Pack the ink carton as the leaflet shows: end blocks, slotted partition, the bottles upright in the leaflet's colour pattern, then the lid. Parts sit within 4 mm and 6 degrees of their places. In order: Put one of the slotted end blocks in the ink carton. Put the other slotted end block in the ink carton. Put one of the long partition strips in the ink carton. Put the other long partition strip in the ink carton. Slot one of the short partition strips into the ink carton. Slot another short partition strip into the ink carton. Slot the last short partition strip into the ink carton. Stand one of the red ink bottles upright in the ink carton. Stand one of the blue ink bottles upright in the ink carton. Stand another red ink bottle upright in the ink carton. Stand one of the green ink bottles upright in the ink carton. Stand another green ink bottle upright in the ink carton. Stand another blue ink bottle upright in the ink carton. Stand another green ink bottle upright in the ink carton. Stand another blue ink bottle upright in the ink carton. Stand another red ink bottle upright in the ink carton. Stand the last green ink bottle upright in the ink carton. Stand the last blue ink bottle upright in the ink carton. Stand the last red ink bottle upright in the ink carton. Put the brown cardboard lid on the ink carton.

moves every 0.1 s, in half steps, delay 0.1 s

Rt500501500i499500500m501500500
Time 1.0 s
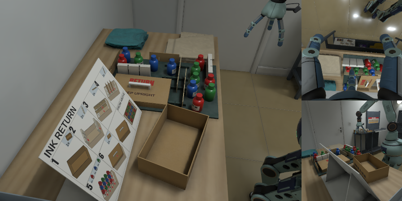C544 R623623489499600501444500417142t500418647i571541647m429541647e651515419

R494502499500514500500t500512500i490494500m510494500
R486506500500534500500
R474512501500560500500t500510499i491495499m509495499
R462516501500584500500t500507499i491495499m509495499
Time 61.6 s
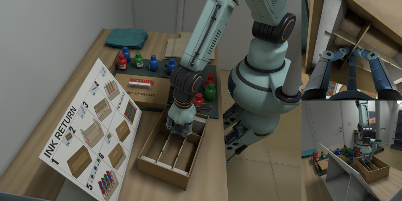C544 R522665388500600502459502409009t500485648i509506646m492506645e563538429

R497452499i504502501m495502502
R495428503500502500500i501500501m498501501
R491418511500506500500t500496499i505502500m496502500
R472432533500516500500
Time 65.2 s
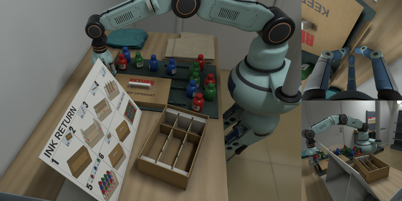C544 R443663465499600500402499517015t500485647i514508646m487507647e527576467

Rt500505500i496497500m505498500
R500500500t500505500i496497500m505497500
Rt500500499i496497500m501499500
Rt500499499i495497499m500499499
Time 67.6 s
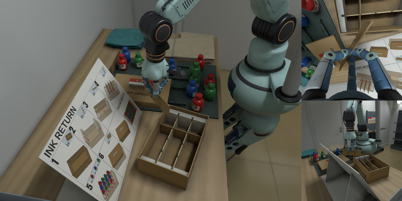C544 R502635402500600502418501442001t500490646i506504646m494504646e566529441

R557500390499468498500
R546504407499472498500
R535510426499478498500
R522514454499488498500
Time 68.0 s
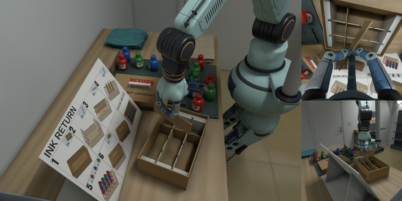C544 R514636380500600502433502426001t500490647i506504646m494504646e568532431

R512516478499494498500
R503512493
R500506500
hold
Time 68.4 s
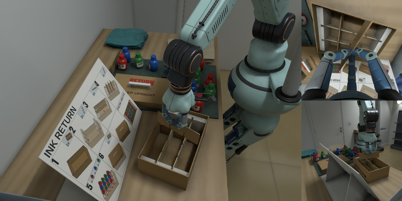C544 R516639375501600502437502423001t500490647i506504646m494504646e568534429

R500502500
hold
hold
R498502501499502503500
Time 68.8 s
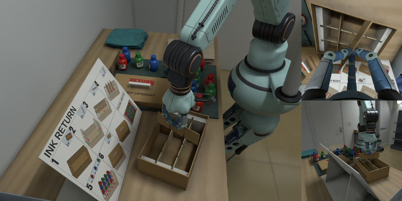C544 R516639375501600502436502423001t500490647i506504646m494504646e568534429

R497504502501504504500
R498504501501504502500
R498506501
R498520501501502502500t500510495i493493495m507492495
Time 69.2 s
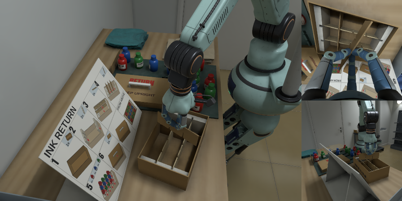C544 R515640375499600502435501424001t500490647i506504646m494504646e568534429

R500532500501500502500
R502536499500490500500
R502532499500480500500
R500530500500470500500
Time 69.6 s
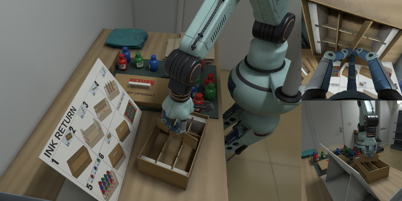C544 R516646375499600503438501422001t500490647i507504646m494504646e566536427

R500532500500464500500
R500536500500472500500
R500538500500484500500
R500538500
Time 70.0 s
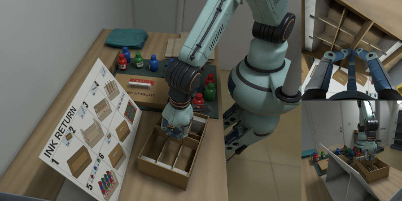C544 R516655375498600503457502410001t500490647i507504646m494504646e564539425

R500538500
R500542500
R500544500t500508496i495495497m505494496
R500530500t500503499i498498499m502498499
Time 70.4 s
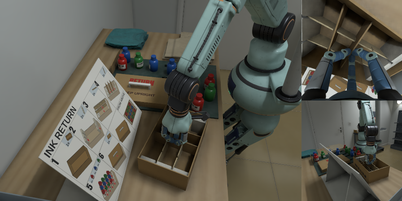C544 R516664375498600503457502409001t500490647i507504646m494504646e561544422

R500514500t500499500i501501500m499501500
Rt500497500i503502500m497501500
Rt500496500i504502500m496502500
hold
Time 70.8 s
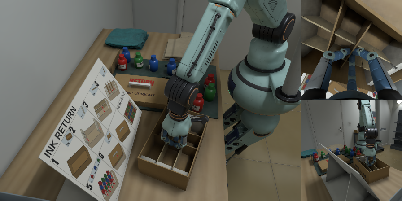C544 R516665375498600503457501410006t500486647i508505646m493505646e561544422

Rt500499500i503501500
Rm496501501
Ri503501501m496501501
Ri504501501m495501501
R499494498
R499472498
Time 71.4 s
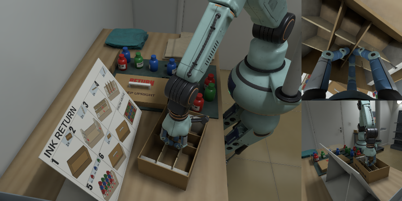C544 R516665375498600502457501410010t500485647i511506646m490506646e561544422

R497446499
R496424505500502500500m499501500
R492420520500506500500t500495499i504503500m496503500
R478438546500512500500
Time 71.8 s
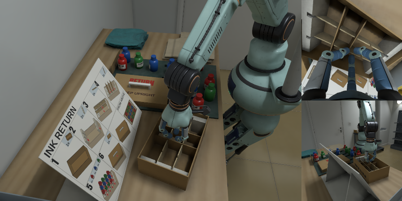C544 R515650377498600502456501410015t500484647i513507646m487507646e565537427

R464466572500518500500t500496500
R453486592500526500500
R448498602500530500500
R447500605498530501500
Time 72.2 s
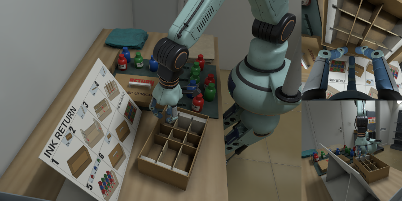C544 R507646392498600502443501418022t500480647i516509646m484509646e564533435

R448502609500530500500
R445500609500530500500
R445500609500530500500
R447500608500530500500
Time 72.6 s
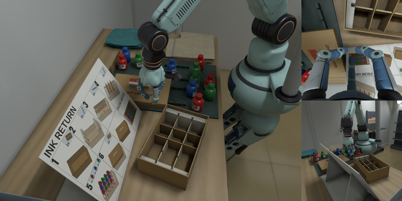C544 R494646419499600501424500435022t500480647i516509646m484509647e559532448

R447500605500530500500
R446502606500530500500
R445500609498530501500
R447500608498530501500
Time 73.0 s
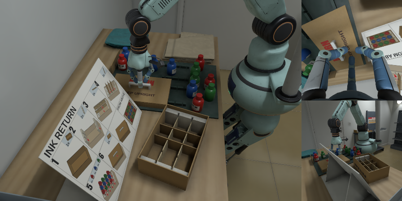C544 R482646443499600500411499454022t500480647i516509646m484509647e554535459

R447500608501530502500
R446500606501530502500
R446502606500530500500
R445502609500530500500
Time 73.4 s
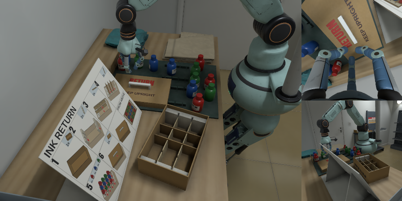C544 R471646466499600499403499475022t500480647i516509646m484509647e547540469

R445500609500530500500
R445500609500530500500
R446502606500528500500
R444502607500530500500
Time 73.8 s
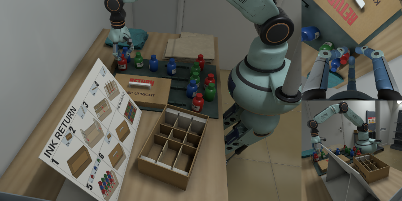C544 R460646487500600499400500495022t500480647i516509646m484509647e542548477

R448502602501528502500
R459506583501522502500
R471510560501518502500
R480514535
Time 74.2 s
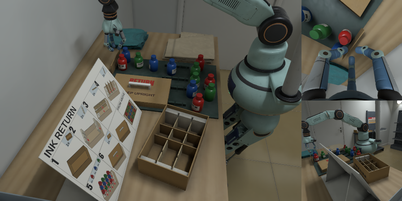C544 R450647509500600499401500515022t500480647i516509646m484510647e533567489

R489516517500504500500
R496512505
R500506500
R499502498501500502500
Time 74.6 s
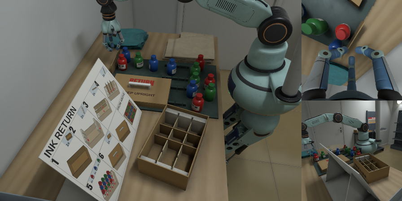C544 R449650511500600498401500517022t500480647i516509646m484510647e532571490

hold
R500500500
hold
R501506502
R501522504501500502500
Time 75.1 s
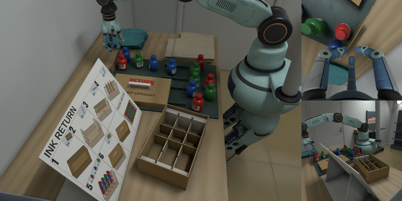C544 R449650511499600499401499517022t500480647i516509646m484510647e532570490

R502540506503500501500
R501552504503500501500
R501554502t500505500i497498500m504498500
R500542500
